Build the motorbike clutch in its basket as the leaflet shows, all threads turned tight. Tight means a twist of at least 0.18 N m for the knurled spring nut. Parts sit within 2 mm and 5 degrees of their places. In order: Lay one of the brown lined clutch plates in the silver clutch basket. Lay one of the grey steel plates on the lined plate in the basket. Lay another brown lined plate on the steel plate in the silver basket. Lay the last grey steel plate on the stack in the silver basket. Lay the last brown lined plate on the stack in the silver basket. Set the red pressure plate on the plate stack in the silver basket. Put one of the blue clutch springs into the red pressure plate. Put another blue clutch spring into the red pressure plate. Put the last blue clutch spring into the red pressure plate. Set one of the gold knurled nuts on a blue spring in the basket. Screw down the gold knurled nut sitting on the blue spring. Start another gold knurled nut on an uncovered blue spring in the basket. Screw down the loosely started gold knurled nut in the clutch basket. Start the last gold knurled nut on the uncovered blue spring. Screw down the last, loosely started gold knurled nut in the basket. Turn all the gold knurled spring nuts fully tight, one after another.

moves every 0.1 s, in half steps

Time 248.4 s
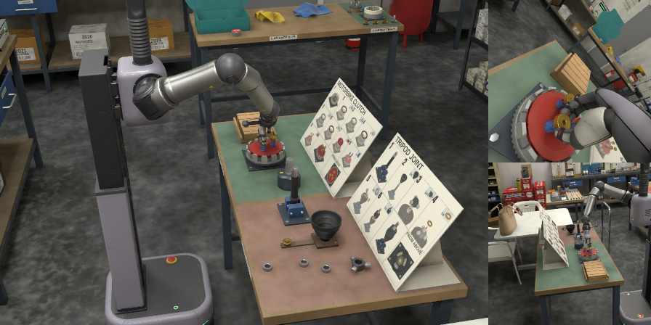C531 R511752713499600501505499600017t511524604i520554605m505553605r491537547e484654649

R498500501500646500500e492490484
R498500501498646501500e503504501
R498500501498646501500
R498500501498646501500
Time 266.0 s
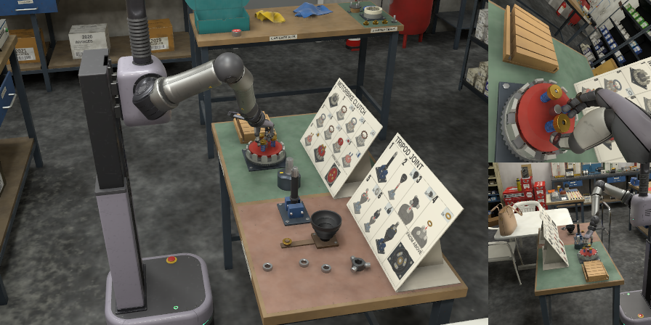C531 R511753714500600500558500582035t513515604i520563605m505563605r492534555e484653648

R496498501500352500500
R496498499500354500500
R495498497498354501500e520528548
R495500497499354503500
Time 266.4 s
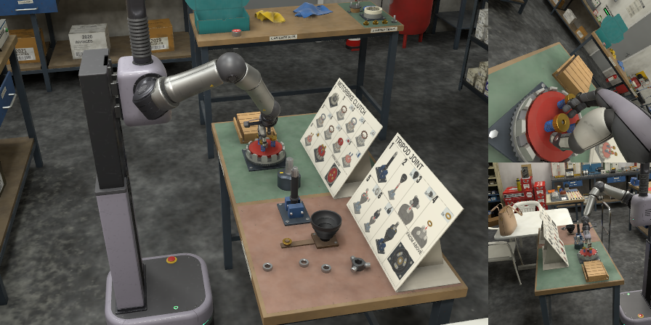C531 R511753714501600500479500598036t513515604i520563605m505563605r492534555e485654652

R497498499499354503500
R496498499499354503500
R497498499498354501500e515558590
R496498499498354501500
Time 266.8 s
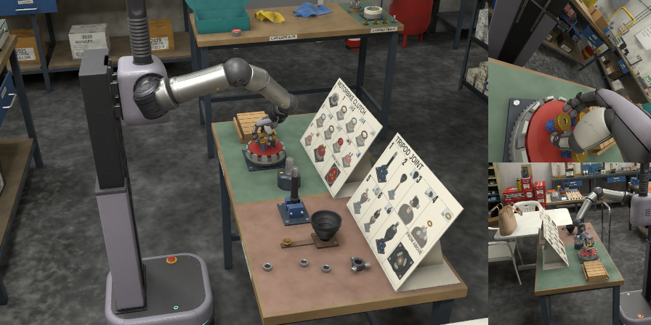C531 R511753713500600500419500559036t513515604i520563605m505563605r492534555e489663663

R496496501499380503500
R496496501499424503500
hold
R497498499500488500500
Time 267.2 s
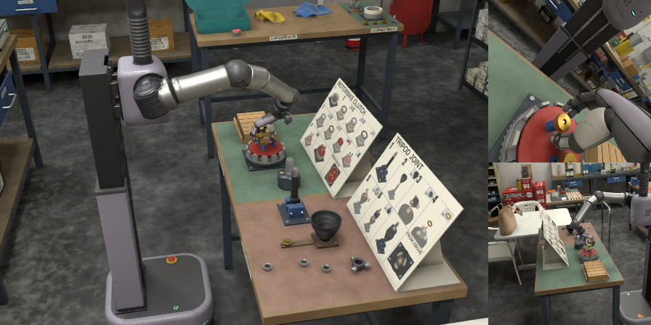C531 R511752713500600499400500510036t513515604i520563605m505563605r492534555e489669673

hold
hold
Rt500504500i500496500m500495500
Rt500505500
Rt500505500i500496500m500495500
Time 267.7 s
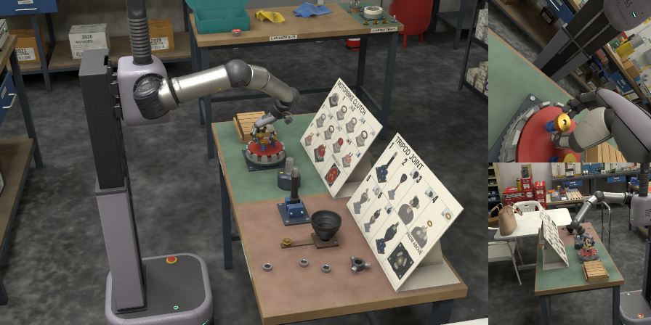C531 R511752713500600499400500509032t513517604i520561605m505561606r492534555e489669674

Rt500504500i500496500m500494500
Rt500504500i500496500m500495500
Rt500504500i500496500m500494500
Rt500502500i500496500m500499499
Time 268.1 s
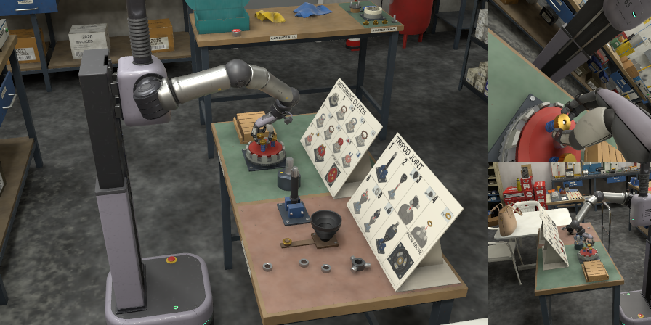C531 R511752713500600499400500509021t513522605i520555605m505555606r492534555e489669674

Rt500499500i500496500m500500499
Rt500501500i499500500m500498499
Rt501511497i499497499m500493498
Rt502520494i499493497m500489496r500500498
Rt502522493i499490497m500488496
R498500501500508500500m499488495r500500497
R498500501500546500500t500517495i499492498m499490496
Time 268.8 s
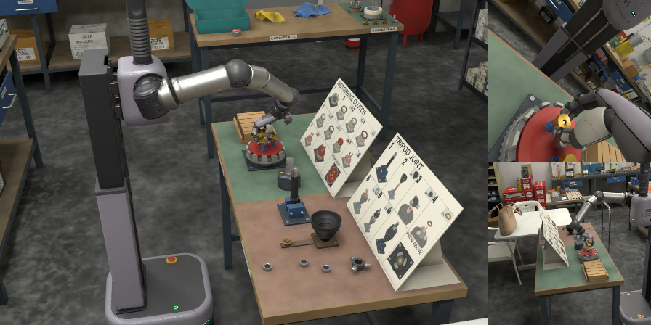C531 R511753713500600499401500512018t514524604i520553605m505554605r492534553e489669674

R498500501500588500500t500516495i499493498r500500498
R498498501500622500500r500500498
R499498503500638500500r500500498
R499498503500646500500t501519494i498493498m500489496r500500498e482440420
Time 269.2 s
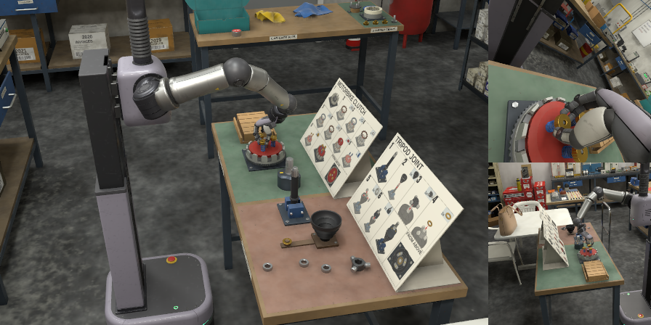C531 R510753713500600500428500570018t513523604i520553605m505554605r492534550e489663663

R501498502500646500500t502521492i498491497m500488495r500501498
R501498502500648500500t502523491i498490497m500487495r500501498
R501500502500646500500
R501500502500646500500i499491497r500501499
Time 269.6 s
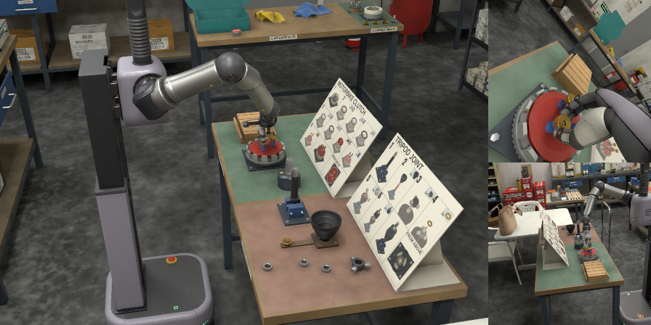C531 R510753714499600500493500600018t513523604i520552605m506553605r491535548e485654652

R502500499500646500500r500501499
R502500499499646498500e498506475
R502498499497646499500
R499500498497646499500e516524524
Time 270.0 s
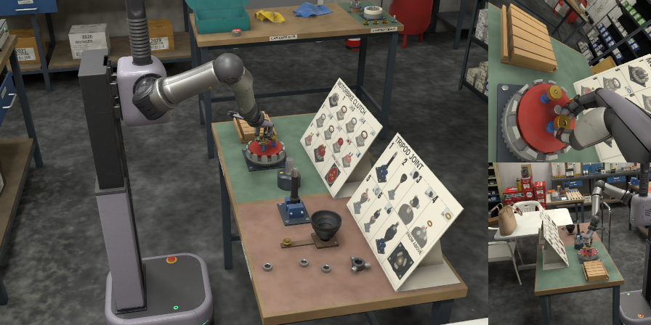C531 R510753714499600501575500566017t512523604i520552605m506553606r491536547e484653647

R499500498498646501500
R499500498497646499500
R499498498497646499500
R499498498497646499500
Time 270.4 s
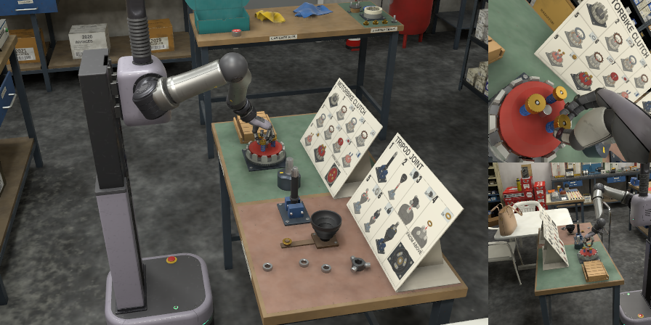C531 R511753714500600501599500489017t512523604i520552605m506554606r491536547e487657658

R499500498497646499500
R497500499497646499500
R497500499500646500500
R497498499500646500500
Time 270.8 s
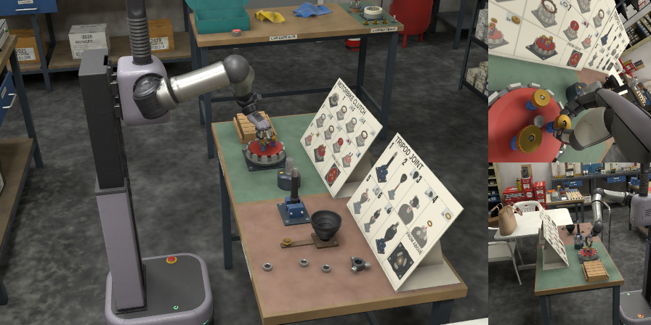C531 R511753714501600501560500420017t512523604i520552605m506554606r491536547e488664671

R497498499500646500500t504524491
R496498499498646501500
R496500501500646500500
R496500501500646500500
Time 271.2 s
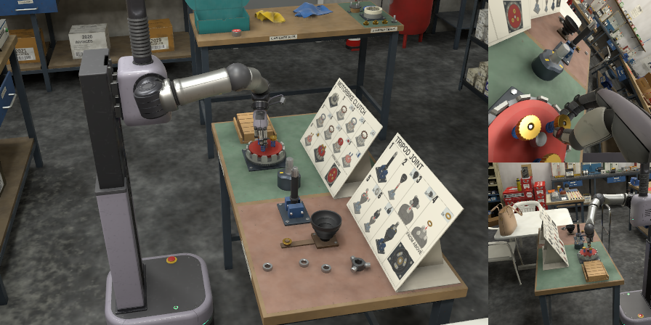C531 R511753713501600500481500402017t513523604i520552605m506554606r491536547e489673677

R496500501500646500500
R498500501500646500500
R498500501500646500500
R498498501500646500500
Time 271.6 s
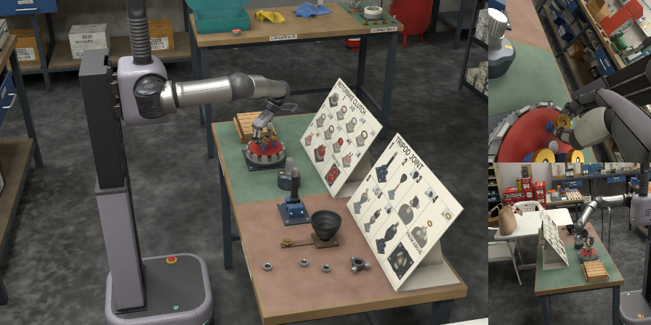C531 R511753713501600500421500438017t513523604i520552605m506554606r491536547e490680674

R498498501500646500500
R498500501500646500500
R501498502501638502500
R501498502501600502500
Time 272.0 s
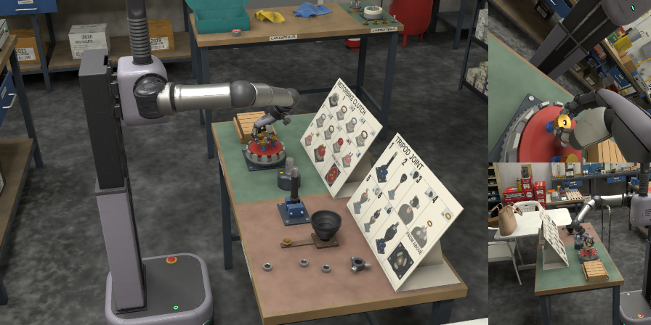C531 R510753713500600500403500523017t513524604i520552605m506554606r491536547e492681660

R501498502501558502500
hold
Rt503521493i498493498r500501499
Rt503523492i498491497m498487494
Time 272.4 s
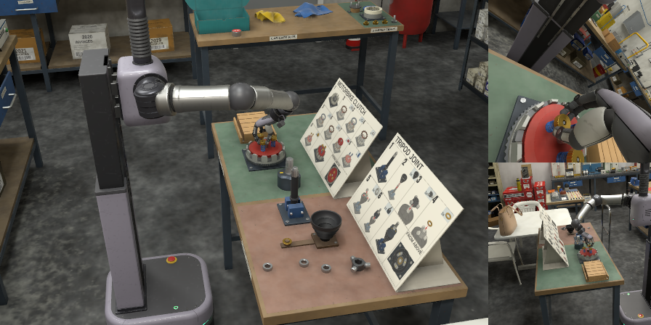C531 R510753713499600500408499539017t514524604i520553605m506554606r491536547e492680655

hold
Rt501512497i499495499m499493498
Rt499500500i500499500m501500500r500499501
Rt499498500i500501500m501502500
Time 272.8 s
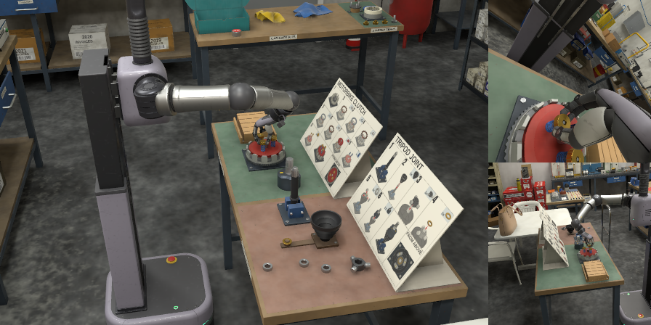C531 R510753713499600500408499539020t514522605i520554605m506555606r491536547e492680654

Rt499497500i500502500m501503500
Rt500497500i500503500m501503500
Rt499493500i500508500m501509500r500499502
Rt499494500i500508500m500507499r500499504
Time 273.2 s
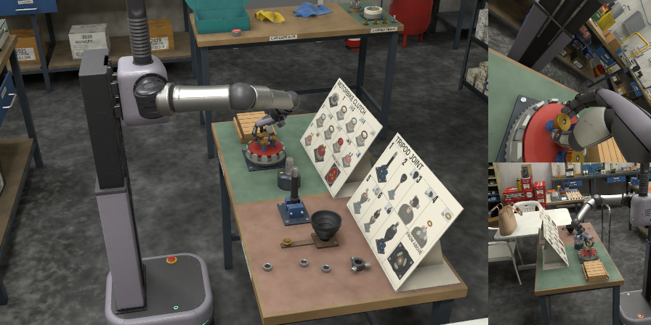C531 R511753713499600500408499539031t514518604i520560605m507561606r492535548e492680655

Rt499496500i500505500m499505499r500499505
Rm499501499r500499505
Rr500499504
hold
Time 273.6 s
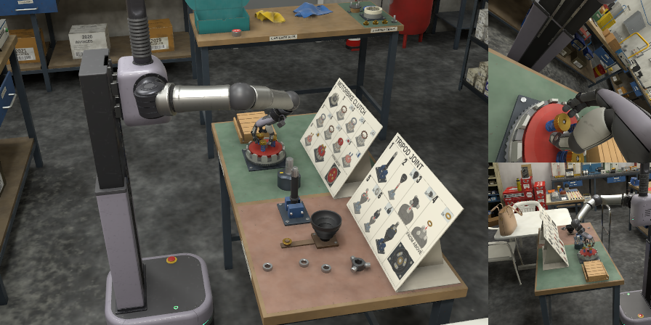C531 R511753713499600500408499539036t513515604i520563605m506564605r492534554e492680655

Rr500500502
R498498501499474498500
R498500501499432498500
R496500501500390500500
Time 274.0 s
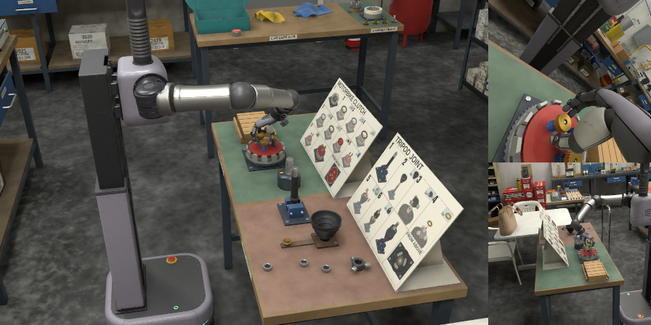C531 R511753713500600500402500519036t513515604i520563605m506564605r492534555e492680657

R497500503498366501500
R497498503498358501500
R497496503498356501500
R498496501500354500500
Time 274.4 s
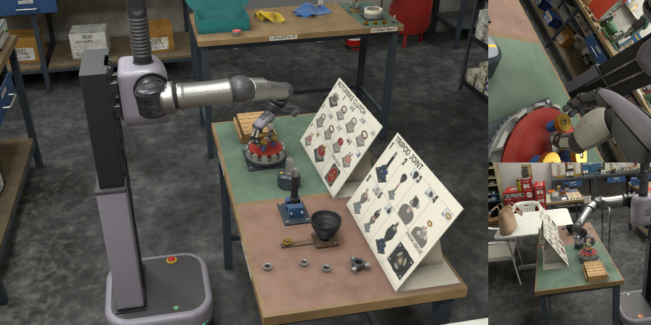C531 R511753713500600500417500444036t513515604i520563605m506564605r492534556e491681672

R498496501500354500500
R498498501500354500500
R498498501498354501500
R498498501498354501500
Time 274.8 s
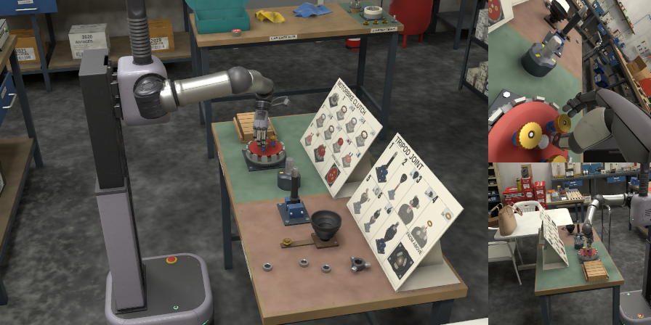C531 R511753713500600500485500401036t513515604i520563605m506564605r492534556e489676676

R498498501498354501500
R498498501500354500500
R496498501500354500500
R496498501500354500500
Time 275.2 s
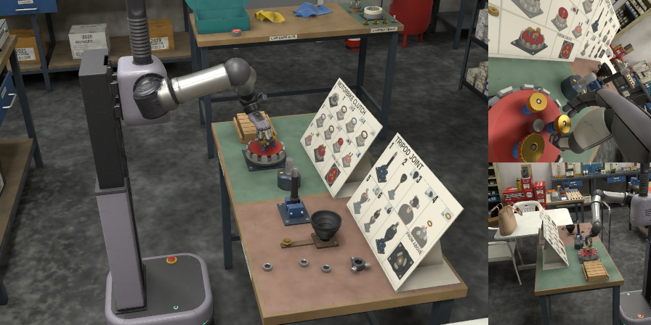C531 R511753713500600500563500422036t513515604i520563605m506564605r492534556e489667672

R496498501500354500500
R496498501500354500500
R496498501500354500500
R494498502500354500500
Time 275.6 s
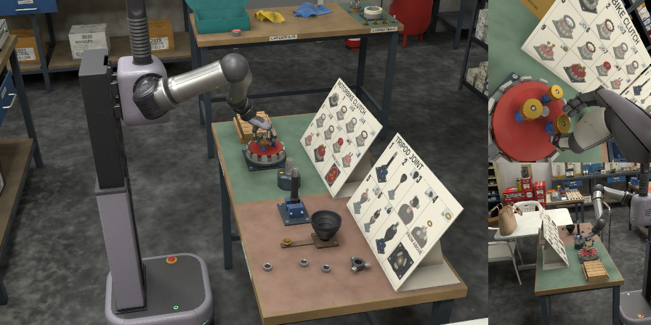C531 R511753713500600501600500493036t513515604i520563605m506564605r492534556e487659661

R494498502500354500500
R494498502500354500500
R496498501500354500500
R498498501502354499500
